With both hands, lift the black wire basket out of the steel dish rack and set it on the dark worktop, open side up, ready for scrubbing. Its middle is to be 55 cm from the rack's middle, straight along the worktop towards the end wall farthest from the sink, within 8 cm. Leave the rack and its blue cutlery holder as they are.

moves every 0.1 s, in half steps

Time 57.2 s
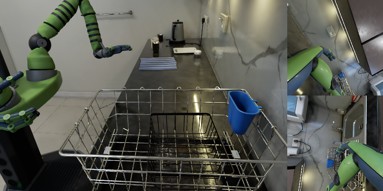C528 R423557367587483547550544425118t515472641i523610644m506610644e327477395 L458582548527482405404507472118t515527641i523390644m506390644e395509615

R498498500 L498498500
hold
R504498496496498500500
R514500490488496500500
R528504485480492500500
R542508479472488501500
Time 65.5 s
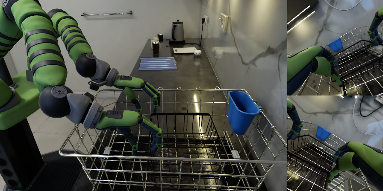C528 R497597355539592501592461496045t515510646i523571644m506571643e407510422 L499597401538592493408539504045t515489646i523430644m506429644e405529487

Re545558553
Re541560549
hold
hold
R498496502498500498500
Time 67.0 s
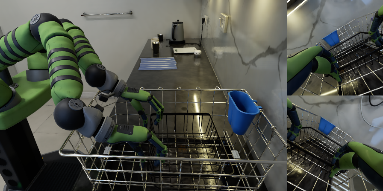C528 R500611355531595501595469496028t515520647i523562644m506563643e418528429 L502611401531595493405531504027t515480647i523437644m506438644e409539486

R502530502t500505500i500495500m500495500 L502532502t500495500i500504500m500505500
R500514502t500505500i500495500m500495500 Lt500495500i500504500m500505500
Rt500505500i500495500m500495500 Lt500495500i500504500m500505500
Rt500505500i500495500m500495500 Lt500495500i500504500m500505500
R498498502t500505500i500495500m500495500 Lt500495499i500504500m500505500
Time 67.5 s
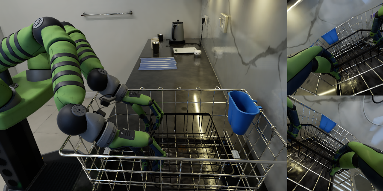C528 R500614355531595500595469496013t515526647i523554644m506555644e419531429 L502614401531595493405531504013t515473647i523443644m506446644e410542485

Rt500499500i500495500m500495500 Li500504500m500505500
Ri500495500m500495500 Lt500501500i500504500m500505500
Ri500495500m500495500 Li500505500m500505500
Ri500494500m500495500 L498498502i500505500m500505500
Ri500500499m500495500 Li500505500m500505500
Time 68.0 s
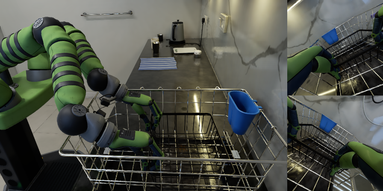C528 R500614355531595500595469496007t515525647i523547644m506548644e419531429 L502614401531595493405531504006t515473646i523450644m506453644e410542485

Rt500504500i499497498m500499499 Li500505500m500503500
Rt501512500i498494497m500498498 Li500502500m500500499
Rt501519499i497489496m500497498 Lt500492500i499503498m500502499
Rt501518499i498490496m500496498 Lt501484500i498506497m500504498
Rt501510499i499494498m500497500 Lt501480498i498509495m500506497
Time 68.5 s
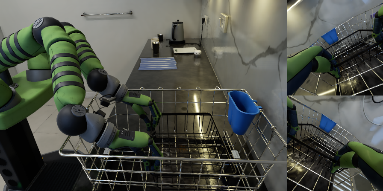C528 R500614355531595500595469496000t514534647i522543642m506544642e419531429 L502614401531595493405531504000t515466647i522455642m506457643e410542485

Rt501504499i500496499m500499500 Lt501487499i499506497m500504498
R498494504i499495499m500498500 L498496504t501494499i499504499m500503499
R498488504500500496500t501505500 L498488504500500496500t501495500i499503500
R496478502500500492500t501508500i499494498m500497500 L496478504500500490500
R494462502498500486500 L494462504498500484500m500503499
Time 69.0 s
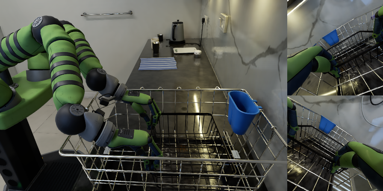C528 R500612355534594500594466496000t515533646i523543643m506543643e419530429 L502612401534594493406534504000t515466647i522455643m506457643e409541485

R494450502498500480500 L492450502498500478500t500493499i499505498m500503499
R490436504499500472500t501508499i498494498 L488438504499500474500t500494499i499504498
R486428504499500470500t501510499i497493497m499497499e484468504 L484432504499500470500
R484424504499500472500t501512499i497492497e484468506 L484426504499500472500t501493499i499504498m499503499e460454489
R484426504498500478500t501516499i497490496m500497499 L484426504498500478500t501489500i499506498m499503499
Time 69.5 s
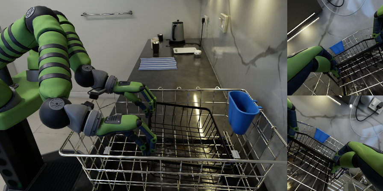C528 R499597355552586499586448496000t514532646i523543644m506541643e415522431 L501598401552585492415552504000t515467646i522455643m506459643e402530484

R488438504500500486500t502517499i497489495m500497498 L488438504500500486500t501487499i499507497
R490454504t502519498i496489494m500496498 L492454504t501486499i498508496m500504498
R496474504500498496500t502520498i495489494 L496474504t501484499i498509496
Rt502520498i496489494 L496486502t501482498i498509496m500505497
R498494502i497489495
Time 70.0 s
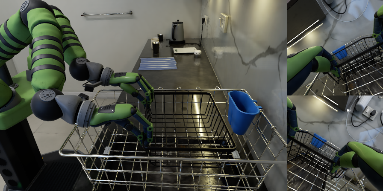C528 R498590355555583500583445497000t514534646i523541643m506541643e412517431 L500590401555583493417556504000t515466646i523457643m506459643e399525484

Lt501482498m500506497
Li497509496
R498492504 L498492502
R498470504 L498472502m499506497
R498442504 L498444504
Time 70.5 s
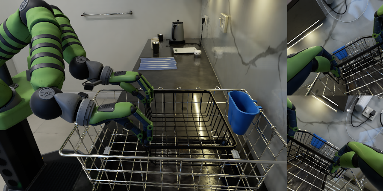C528 R498588355555583500583445496000t515534646i524541644m506541643e412516431 L500588401555583493417556504000t516465646i522457643m507460643e399524484

R496408508500500496500e476460513 L498410508
R494386512 L496386512498502498500
R491374524i495487494m500495498 L495376524
R491376538498502498500 L495376540498502496500
R491392566498502496500e453446565 L497394568500502496500
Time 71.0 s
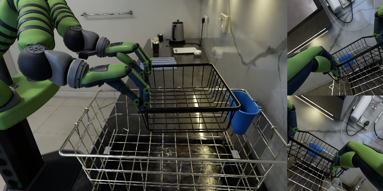C528 R497566358556583499583444496000t515534646i522541644m506540643e403504436 L499566404556583492417556504000t516465646i522457643m506460643e397513492

R492414592498504496500 L498416594500504496500
R495444616 L503448616t499482497
R501466626500502496500 L507470628500504498500
R503486630500502496500e464490603 L509488632500504498500
R505494632500502496500 L509496632i498510496
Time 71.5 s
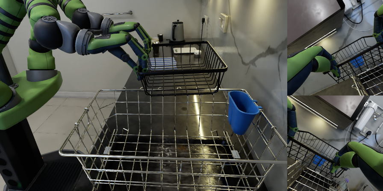C528 R497554382558582497582442494000t515534646i522541644m506540643e393496457 L500554429557581490419558506000t516464646i522457643m506460643e394494512

R507498634498502496500 L511498634498502498500
R507496632 L511498634498502498500
R507498632500502498500 L509498634
R507496632 L509498632
R507496632500500500500 L509496632
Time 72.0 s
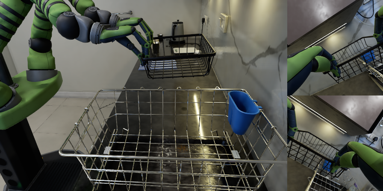C528 R499554415558581496581442493000t515534646i522541644m506540643e383497479 L503554461558581489419559507000t516464646i523458643m506461643e391484532

R507494632500500502500 L511496632502502502500
R507496632500500504500 L509498632502502504500
R507500630 L509500632
R509506630500500504500 L509508630500502506500
R509514628502500504500 L509514628500502506500
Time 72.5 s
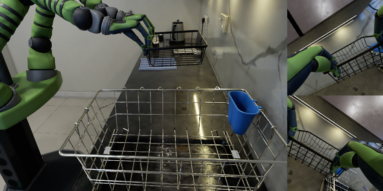C528 R501555445555583495583445492000t515534646i522541644m506540643e371500494 L506555491555583488417556508000t516464646i523458643m506461643e387479551

R507524626502500506500 L509524626502502506500
R505534622502502506500 L509534622502502506500
R505546618500502506500 L509546618502502506500
R506558612500502504500 L510558612502502506500
R506570602502500504500 L508572604500502506500
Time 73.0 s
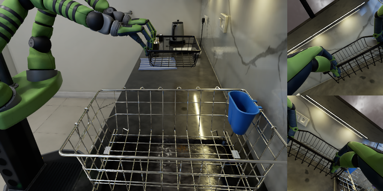C528 R502566472550586495586449490000t515534646i522541644m506540643e365504503 L508566518550586489415551509000t516464646i523458643m506461643e387480565

R506582592502500506500 L508584594500502506500
R504594580502500506500e515550534 L506596580500502506500
R505604568502500506500e517564540 L507604568502502506500
R503612556502500504500e519582548 L505612556502502506500
R501616546500500504500e519598552 L503616548
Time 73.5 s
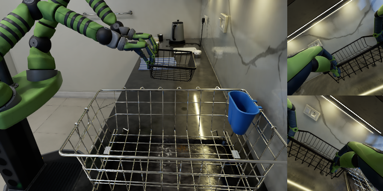C528 R504586488546589495588454490000t515534646i522541644m506540643e368517512 L509587534545588489412547510000t516464646i523458643m506461643e396487575

R499620536500500502500e517608552 L501620538500502504500
R499620528500500502500e515614548 L499622528
R500614518t500518498m499496497e513614542 L500614520500502502500
R500602512502500500500e511608534 L500602512
R498580506e505590526 L498580508
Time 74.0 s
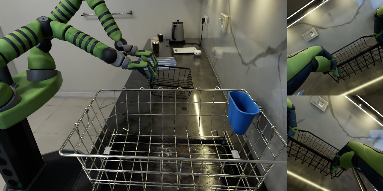C528 R504615495543590495589457489000t515534646i522541644m505540643e371539521 L510616541543590488411544511000t516464646i523458643m506461643e411501579

R496562502e504572518 L498562504
R496544500e498564516 L498544502t498482498
R496536500e498562514 L498534500
R498528500e496552512 L498528500
R498524500e500546508 L498524500i497510495
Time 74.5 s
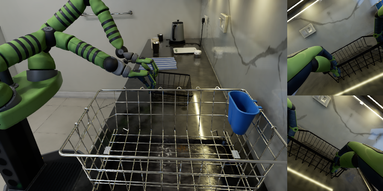C528 R504626496543590495589457489000t515535646i522541644m505540643e371553525 L510626542543590488411544511000t516464646i523458643m506461643e417508580

R498518498e498534506 L498520500
R498516498e500530504 L496518500
R498514498e500520502 L496514498
R498512498e504518500 L498512498i496510495
Re502512500
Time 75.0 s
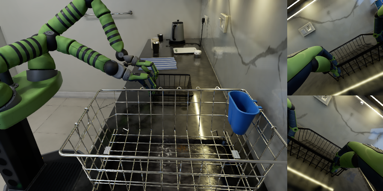C528 R504630496544590495589456489000t515536647i522541644m505541643e371558526 L510630542543589488411544511000t516463646i524457644m506460643e420511580

hold
Rt499517497 Li496512494
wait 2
Lt499483497
hold
R496496494 L496500494
Ri497487493
Lt500482497i495512494
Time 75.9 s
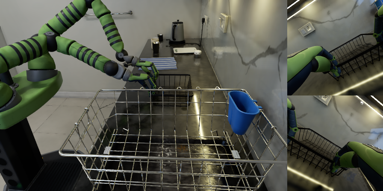C528 R504630495544590495589456489000t514535646i523542644m505541643e371559526 L510630541543589488411545511000t516463646i525457644m506460643e420512580

hold
hold
Rt499515498i494490495m500496498 L498496498t500485498i495511495m499504498
R498496500500500500500t500506499i497496498m500498499 Lt500494499i498505498m500502499
R498494500t500499500i501500500m500501500 Lt500501500i501500500m500499500
Rt500499500i501501500 L498494498t500501500i501499499
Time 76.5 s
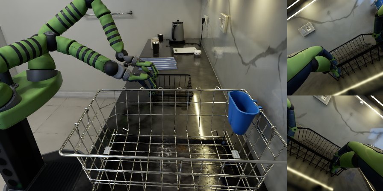C528 R504630495544590495589456488000t515534646i525542645m505541643e371559526 L510630541543589488411544511000t516464646i525456644m506460643e420512580

R496494500t500498501m500502500 Lt500502500i500499499m500498500
R496492498t500498500i499501499m500503500 L498492496t499502500i499499499m500497500
R496484498t500496500i500504499m500506500 L496484498t499505501i499496500m500494501
R494474498t499488500i499514499m500511500 L496474498t498512501i499491500m500485502
R490458500t499481500i498522499m500513500 L492458500t498520501i499486500m500482501
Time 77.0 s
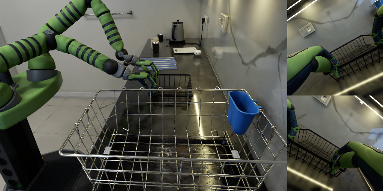C528 R504627495544590495589456489005t515528646i526549644m505547643e371557526 L510628541543589488411545511003t516470646i525450644m506453644e419510580

R486442500t500480499i496523498m500520501 L488442500t499519500i499480499m500479500
R478424496t500482499i498519500m501520501 L480422508t500518499i499481500m500486499
R468410489t500484498i499515501m501521501 L470410513t501516498i499482500m500485500
R450404481500500498500t500489499m500514500 L455404527500500498500i499488500m500486500
R435406473500500496500t500496499 L443406537t500506499
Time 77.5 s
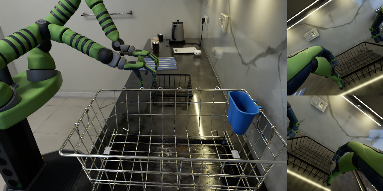C528 R498611494544590495589456489061t515501645i523578644m506576644e365542525 L505611544544589488411545511057t515497645i523423644m506426644e407498582

R429416470498500496500t500501500 L439416545500500496500t500501500
R431430470m500501500 L441428545
R445448475500500498500t500501500 L453448537
R460464479 L465462525
R478480488 L480480512
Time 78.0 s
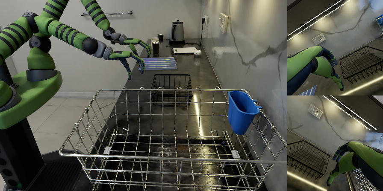C528 R486597489546588495588453489062t515502645i523579644m506579644e352534527 L494597552545588488412547511062t515498645i523420643m506421644e389487587

L490490504
hold
hold
R496498498
hold
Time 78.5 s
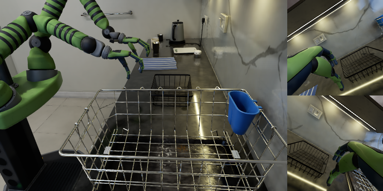C528 R484595488546588495588453489062t515503645i523579644m506579644e352533527 L492596553545588488412546511062t515498645i523420643m506421644e388486588

hold
hold
hold
hold
hold
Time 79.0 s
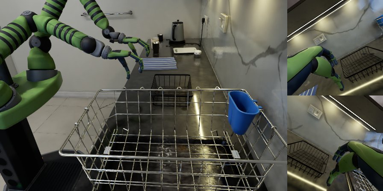C528 R484595488546588495588453489062t515503645i523579644m506579644e351533527 L492596553545588488412546511062t515498645i523420643m506421644e388486588

done
